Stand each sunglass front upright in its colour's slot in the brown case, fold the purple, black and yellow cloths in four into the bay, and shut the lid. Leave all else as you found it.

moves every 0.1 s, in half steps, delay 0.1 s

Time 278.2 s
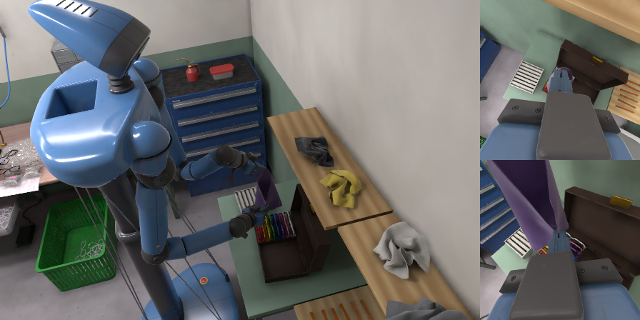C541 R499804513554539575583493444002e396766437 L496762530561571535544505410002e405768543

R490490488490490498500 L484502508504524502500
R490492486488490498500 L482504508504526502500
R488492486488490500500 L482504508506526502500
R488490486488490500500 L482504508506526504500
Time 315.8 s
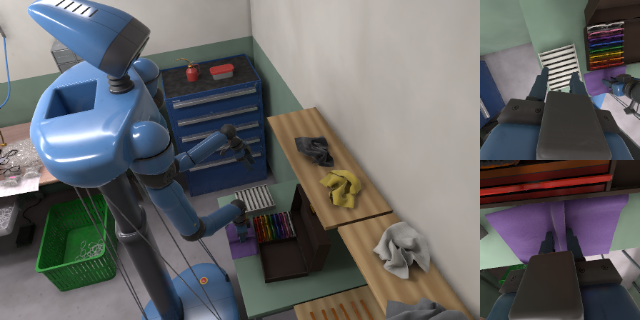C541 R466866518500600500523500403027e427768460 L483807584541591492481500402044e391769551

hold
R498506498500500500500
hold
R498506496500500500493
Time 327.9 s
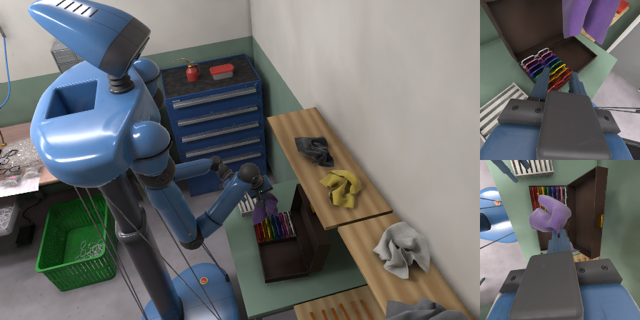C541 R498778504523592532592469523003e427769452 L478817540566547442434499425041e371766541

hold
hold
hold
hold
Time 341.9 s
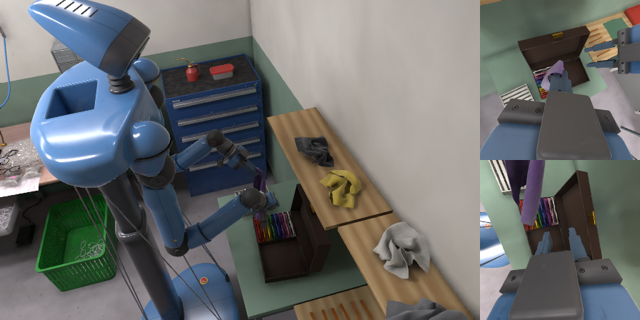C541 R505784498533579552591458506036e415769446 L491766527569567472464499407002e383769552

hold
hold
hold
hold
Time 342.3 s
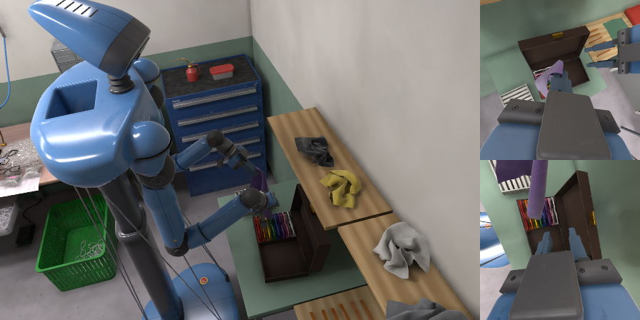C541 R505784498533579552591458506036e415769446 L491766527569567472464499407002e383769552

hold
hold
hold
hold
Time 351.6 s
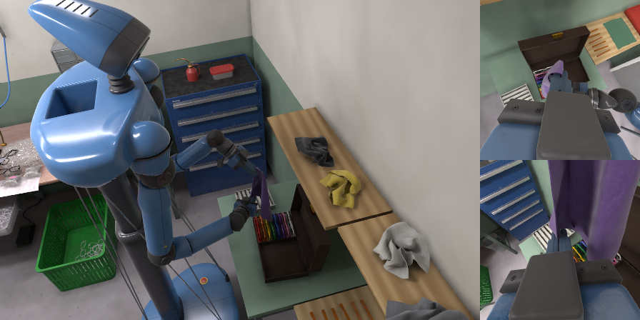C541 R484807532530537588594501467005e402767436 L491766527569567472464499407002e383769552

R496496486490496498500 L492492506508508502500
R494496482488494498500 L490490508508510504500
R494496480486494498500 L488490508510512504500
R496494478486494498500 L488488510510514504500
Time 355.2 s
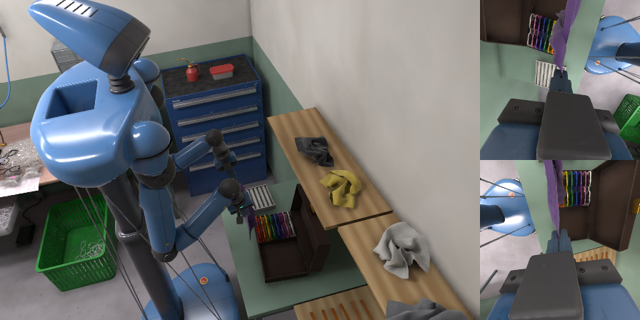C541 R477786491517594529594476523006e405768440 L465786540527595485406524476002e378768552

hold
hold
hold
R500500500
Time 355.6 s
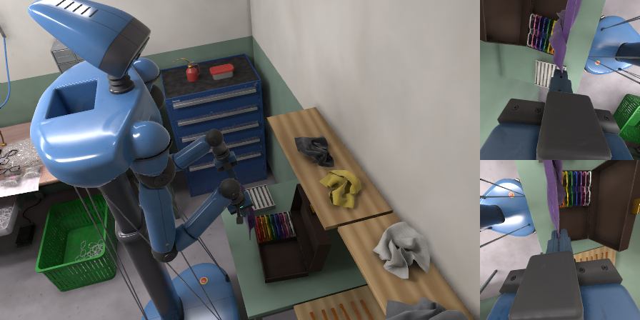C541 R477786491517594529594476523006e405768440 L465786540528595485406524476002e378768552

hold
hold
hold
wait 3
R504490504500506500500 L502498498496494500500
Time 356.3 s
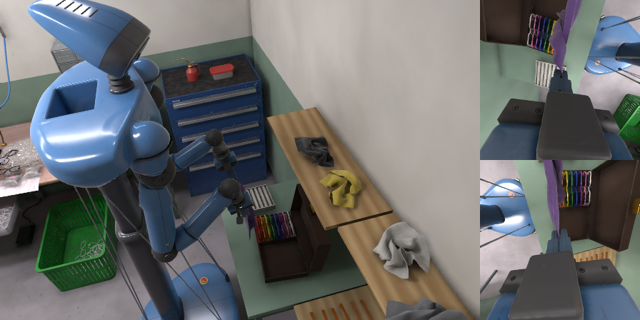C541 R477786491517594529594476523006e405768440 L465786540528595485406524476002e378768552

R508478508502514498500 L504498498490486500500
R510470510502518496500 L508498498484480502500
R514468512504520496500 L508496496480476502500
R520466516504522496500 L510494496480472500500
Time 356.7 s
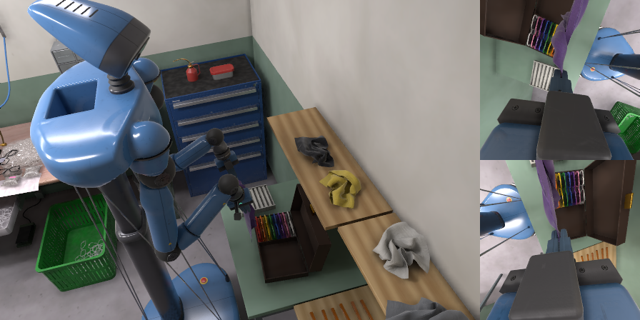C541 R479781493522593528596474513006e407768440 L466785539529594479409520463002e378768551

R524466518504524496500 L510496496478470500500
R526466520504526496500 L510496496476470502500
R530468519504526494500 L510494496478472502500
R532472519504526494500 L510494496480472500500
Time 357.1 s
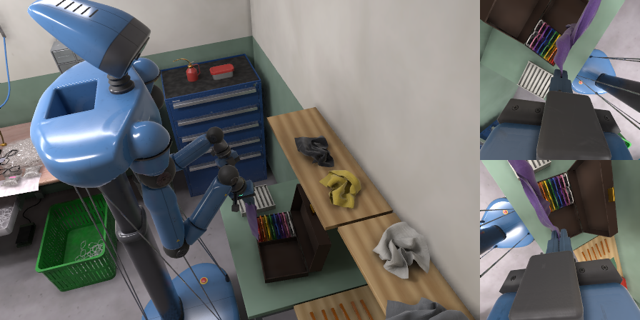C541 R485773497532591526595470491006e416769445 L468784538534589470421509439002e377768550

R532476521506526496500 L508496496480474500530
R532480519504524496500 L508496496482478500500
R532484517504520494500 L506496498486482502500
R528488516504518494500 L504498500
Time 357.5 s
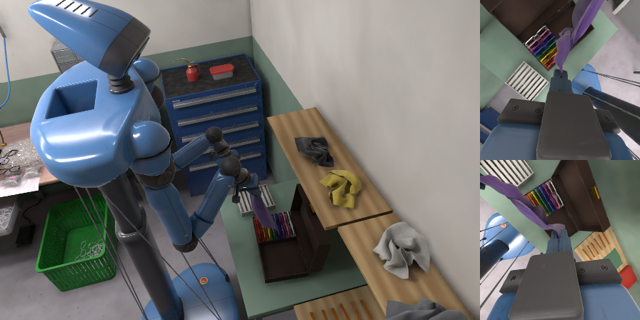C541 R493769501539589522590467473006e423769451 L470783537539585465433500426012e376768549

R522492514502516496500 L502500498498498500500
R512496508 L498506494496500496500
L496514492494500492500
L496518488492500490500
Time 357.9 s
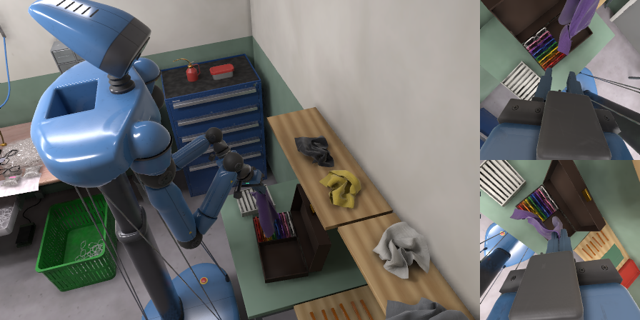C541 R496768503542588520588466466006e425769453 L470785536541583462434499425032e373767549

L494520486490500488500
L494522486490498486500
L496524484490498486500
L496522486488500486500
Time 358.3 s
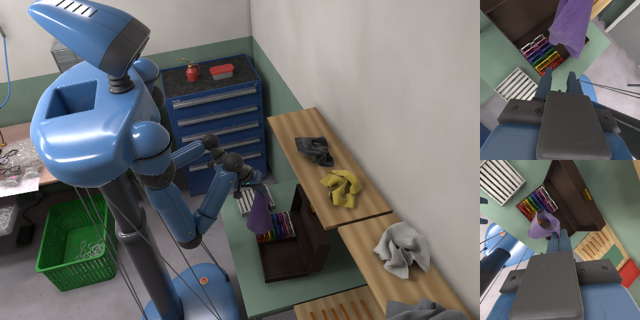C541 R496768503542588520588466466006e425769453 L469789533548576457434499424032e366765547

L496522488488500488500
L496518488492500490500
L496514490494500490500
L496508494496500494500
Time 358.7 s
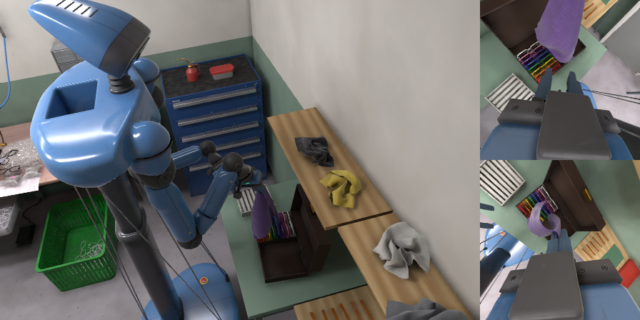C541 R496768503542588520588466466006e425769453 L468794530555568451434499425032e357762545

hold
hold
hold
hold
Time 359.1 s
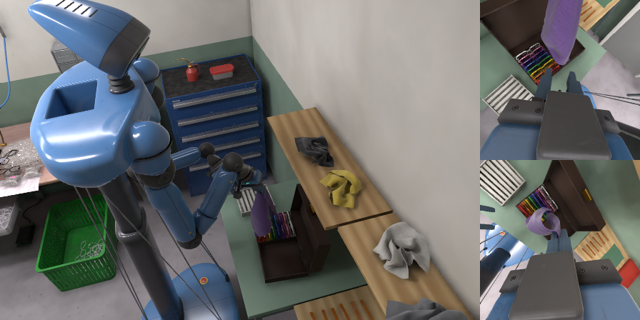C541 R496768503542588520588466466006e425769453 L468795530556567451434499425032e357762545

hold
hold
hold
hold
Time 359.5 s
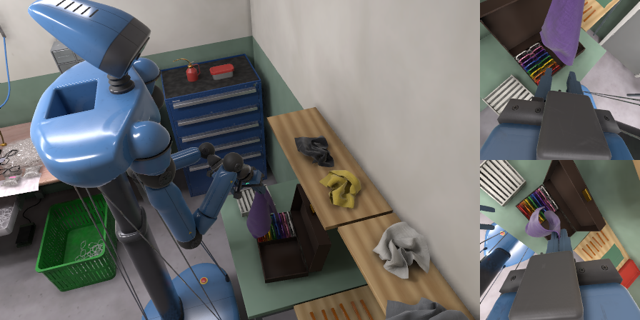C541 R496768503542588520588466466006e425769453 L468795530556567451434499425032e357762545

hold
hold
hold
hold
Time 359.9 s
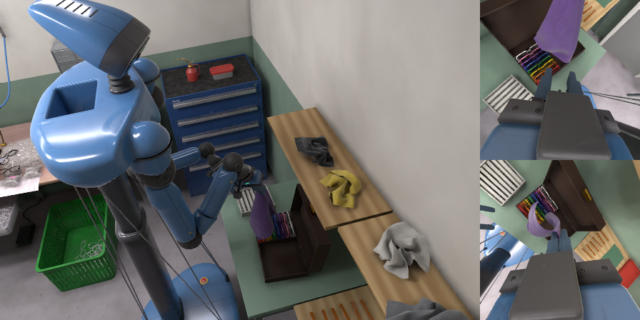C541 R496768503542588520588466466006e425769453 L468795530556567451434499425032e357762545

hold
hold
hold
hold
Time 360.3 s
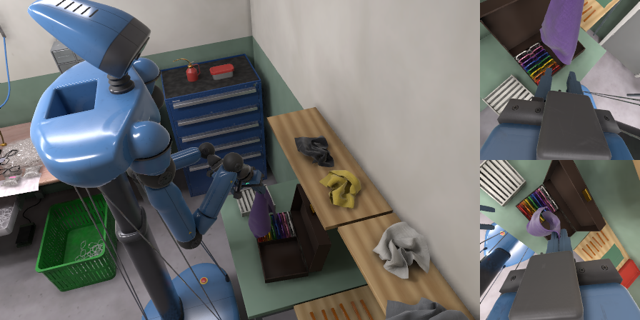C541 R496768503542588520588466466006e425769453 L468795530556567451434499425032e357762545

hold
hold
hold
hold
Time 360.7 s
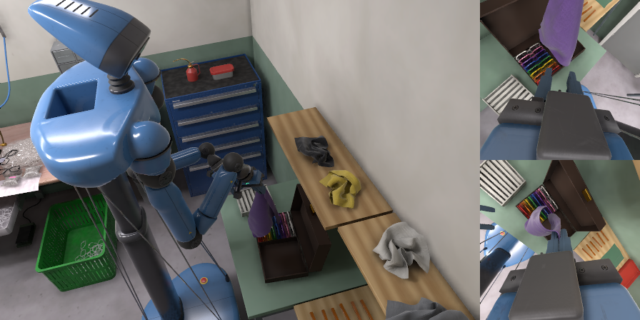C541 R496768503542588520588466466006e425769453 L468795530556567451434499425032e357762545

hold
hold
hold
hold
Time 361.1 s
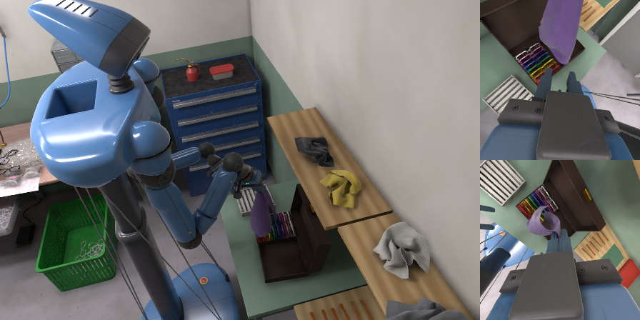C541 R496768503542588520588466466006e425769453 L468795530556567451434499425032e357762545

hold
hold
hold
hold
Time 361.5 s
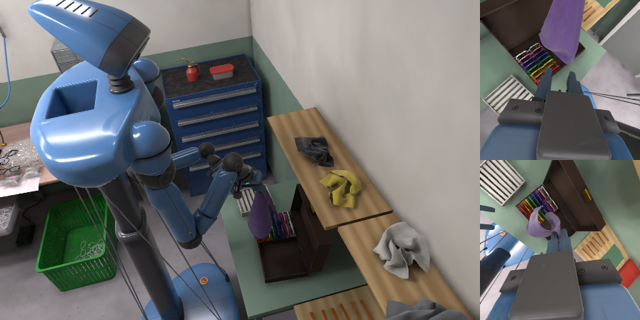C541 R496768503542588520588466466006e425769453 L468795530556567451434499425032e357762545

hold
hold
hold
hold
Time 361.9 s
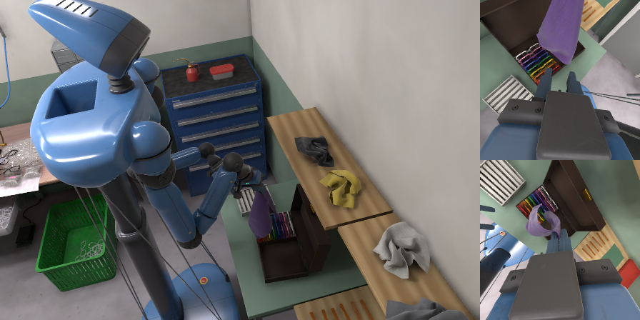C541 R496768503542588520588466466006e425769453 L468795530556567451434499425032e357762545

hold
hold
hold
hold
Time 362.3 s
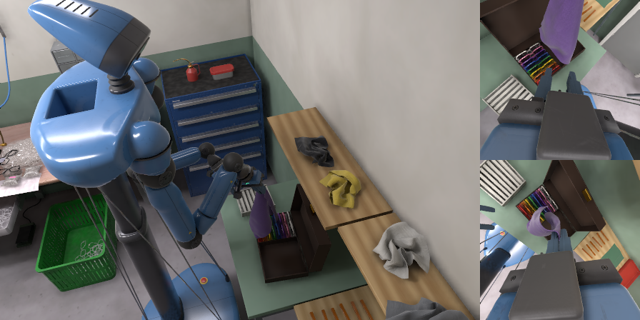C541 R496768503542588520588466466006e425769453 L468795530556567451434499425032e357762545

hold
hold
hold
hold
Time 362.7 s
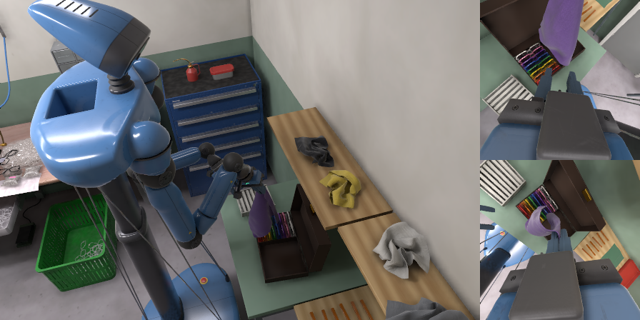C541 R496768503542588520588466466006e425769453 L468795530556567451434499425032e357762545

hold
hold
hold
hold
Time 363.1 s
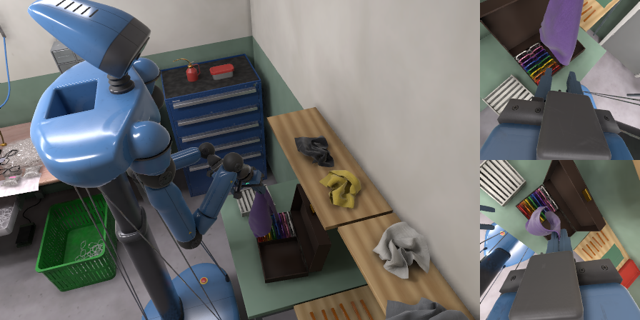C541 R496768503542588520588466466006e425769453 L468795530556567451434499425032e357762545

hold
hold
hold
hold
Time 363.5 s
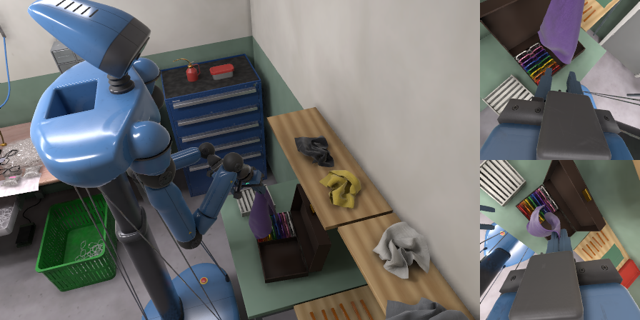C541 R496768503542588520588466466006e425769453 L468795530556567451434499425032e357762545

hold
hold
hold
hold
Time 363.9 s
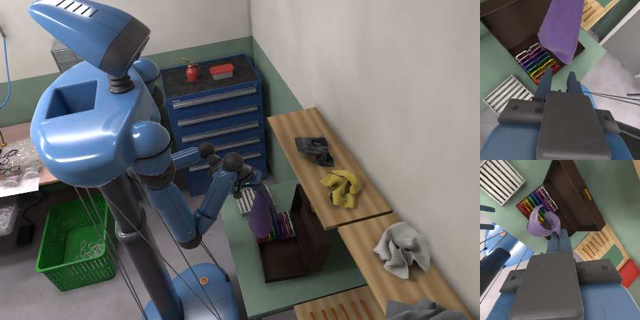C541 R496768503542588520588466466006e425769453 L468795530556567451434499425032e357762545

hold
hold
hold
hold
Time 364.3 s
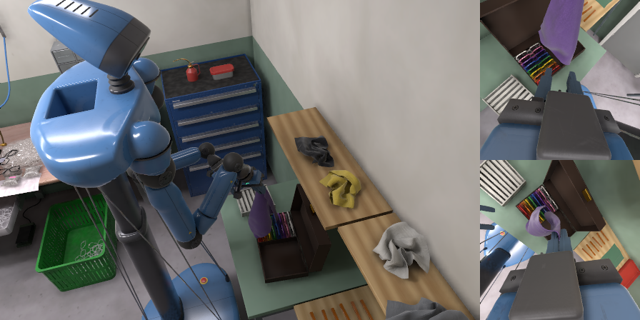C541 R496768503542588520588466466006e425769453 L468795530556567451434499425032e357762545

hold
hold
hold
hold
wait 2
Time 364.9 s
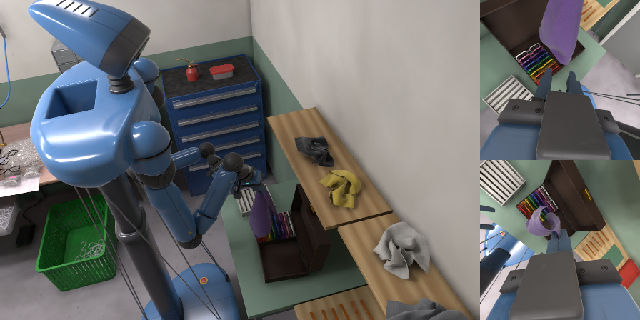C541 R496768503542588520588466466006e425769453 L468795530556567451434499425032e357762545

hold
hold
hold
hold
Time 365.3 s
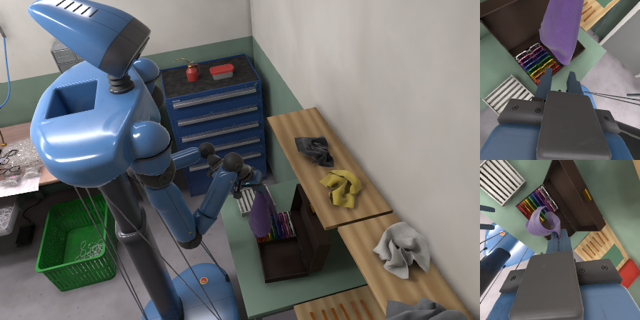C541 R496768503542588520588466466006e425769453 L468795530556567451434499425032e357762545

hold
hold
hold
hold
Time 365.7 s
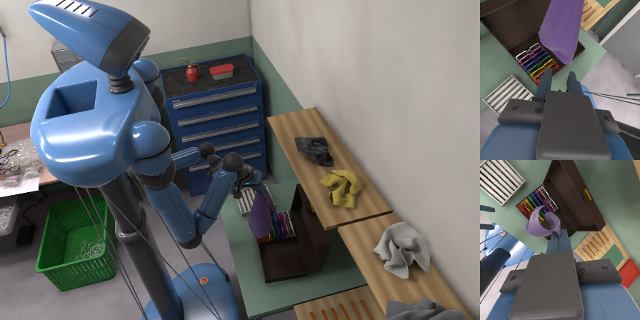C541 R496768503542588520588466466006e425769453 L468795530556567451434499425032e357762545

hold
R502500500500494500500 L502502500498502500500
R504500500498488498500 L502502502498506500500
R504500502496486496500 L504502502498508498500
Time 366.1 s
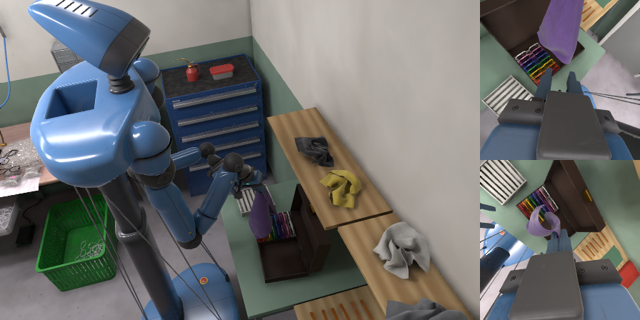C541 R496768503542588522589465471006e425769453 L468795530555567449433499426032e358763545

R504500502494484494500 L504504502498508498500
R504500502494480494500 L504504504498508498500
R504500502494478494500 L504504504498508498500
R504500502494478494500 L504506504498508500500
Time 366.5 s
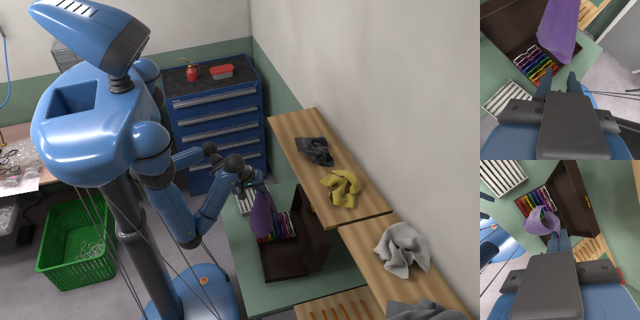C541 R497768504542588523590461483006e425769452 L469796531553565445429499430032e360763544

R504500502494478492500 L504506502498510500500
R506502502494476492500 L504506502498510498500
R506502502492474492500 L504506504498510498500
R504500502492472492500 L504506504498510498500
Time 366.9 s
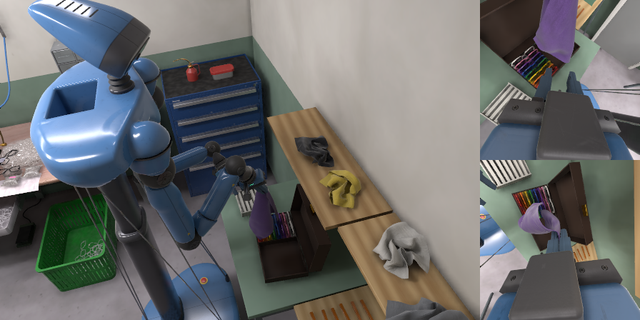C541 R498768504542587527590456502006e424769452 L470797532549564440424498435032e364765543

R504500502492472492500 L504506504496512498500
R506500502492472492500 L506506504496512498500
R506500502492472492500 L506506506498512498500
R506500504492470492500 L504506506498512498500
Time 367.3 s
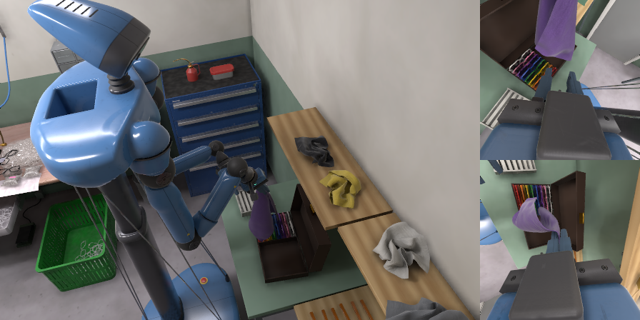C541 R499769505541586531583451527006e424769451 L471799533544561434418498443032e371766544

R506502502492470492500 L504506504498512498500
R506502502492470492500 L504508504498512500500
R504502502492472492500 L506506504496512500500
R504500502492472492500 L504506504496512498500
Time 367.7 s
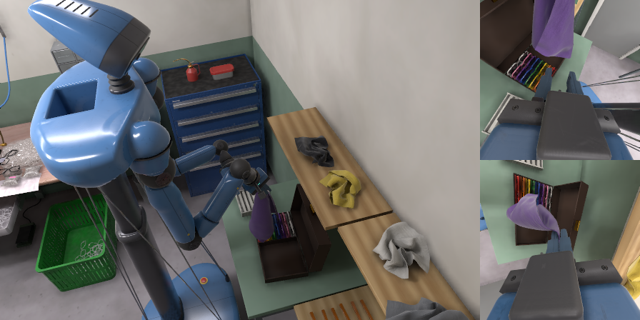C541 R501769505539585534571448548005e425769451 L472800534538559429413498451032e376768545

R506500502492472492500 L504506506498512498500
R506502504492472492500 L504506506498512498500
R504502502492472492500 L506506506496512498500
R504500502494472494500 L504506504496512498500
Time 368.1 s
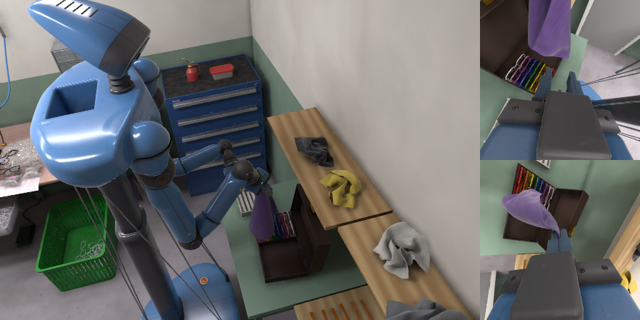C541 R502769506537585537557448563005e426769452 L473802535533557425409498459032e380768546

R504500502494474494500 L504504504498510498500
R504502502492474492500 L504506504498510498500
R504502500492476492500 L504506504498510498500
R504500500494478494500 L502506504498508500500
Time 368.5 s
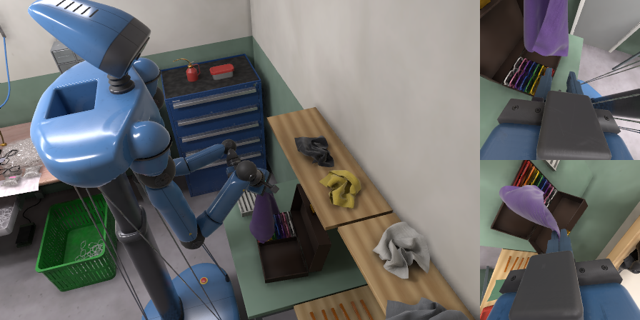C541 R503770506533586539538450578005e428768452 L474803536527555421405499467032e386769549

R504500502494478496500 L502504504498508500500
R502502502494480496500 L504504504498508498500
R502500502496482494500 L504504504498508498500
R502500500496484494500 L502504502498508500500
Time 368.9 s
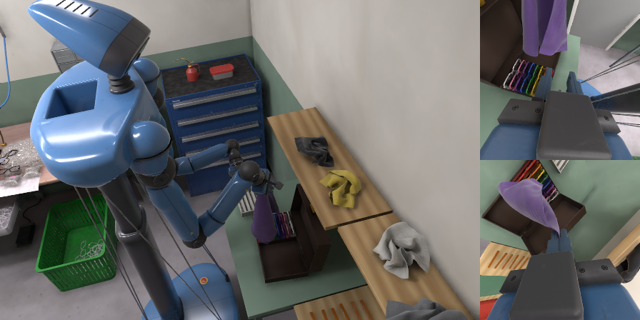C541 R504770506530586541524452584005e430768453 L475804537522553418404499473032e390769551

R502500500496486496500 L500502502500506500500
hold
hold
L500500500
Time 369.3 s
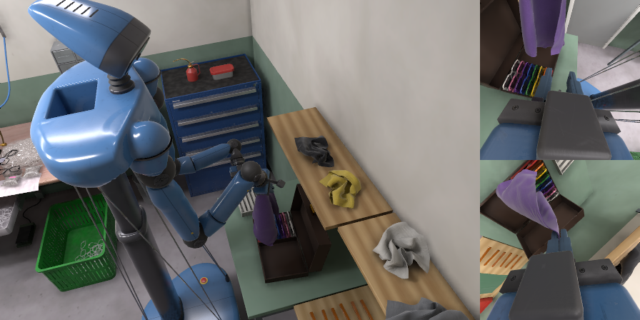C541 R504770507529586541517453586005e430768453 L475805537520553418403499476032e391769551

R500500498498500500500
hold
hold
hold
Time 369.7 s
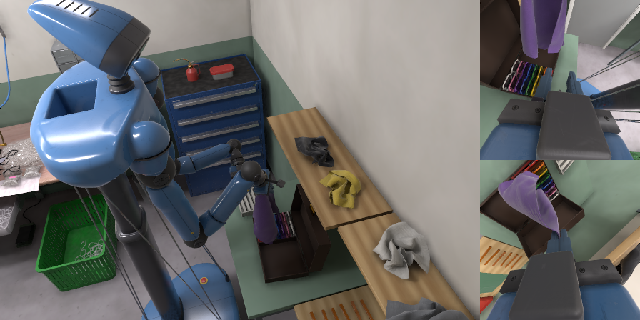C541 R504770506529587541517453587005e431768453 L475805537520553418403499476032e391769551

hold
hold
hold
hold
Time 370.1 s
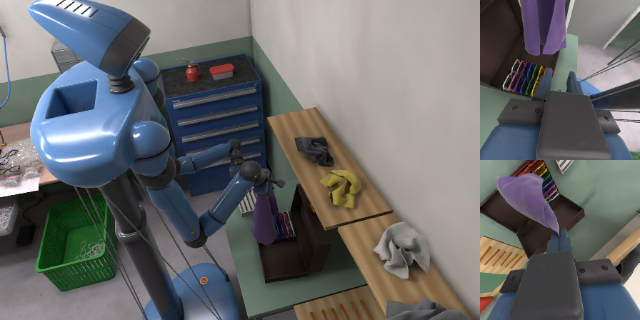C541 R504770506529587541517453587005e431768453 L475805537520553418403499476032e391769551

hold
hold
hold
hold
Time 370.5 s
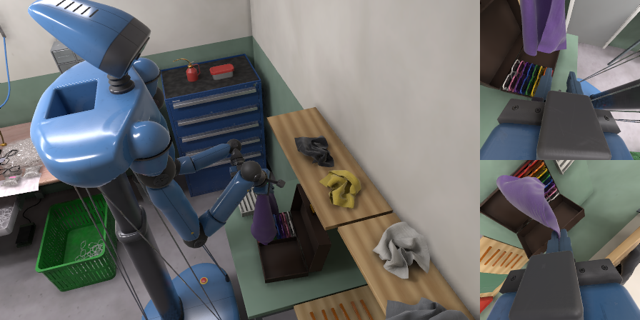C541 R504770506529587541517453587005e431768453 L475805537520553418403499476032e391769551

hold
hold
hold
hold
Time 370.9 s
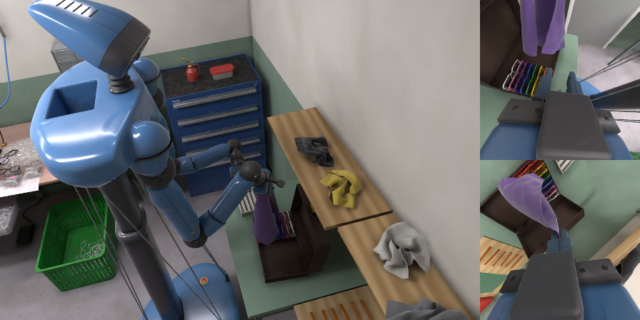C541 R504770506529587541517453587005e431768453 L475805537520553418403499476032e391769551

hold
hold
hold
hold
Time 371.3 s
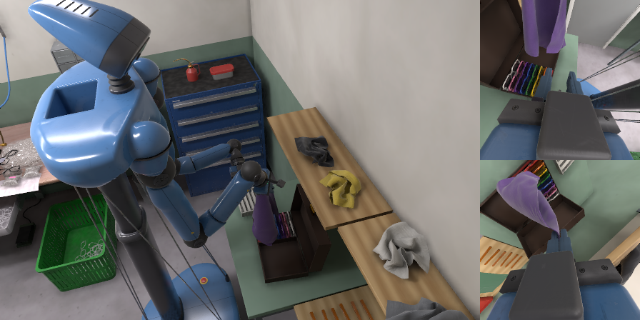C541 R504770506529587541517453587005e431768453 L475805537520553418403499476032e391769551

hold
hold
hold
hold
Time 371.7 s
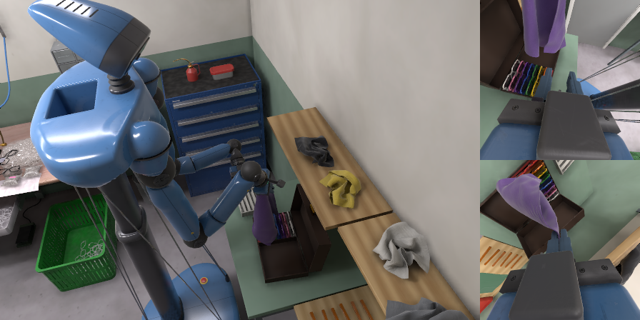C541 R504770506529587541517453587005e431768453 L475805537520553418403499476032e391769551

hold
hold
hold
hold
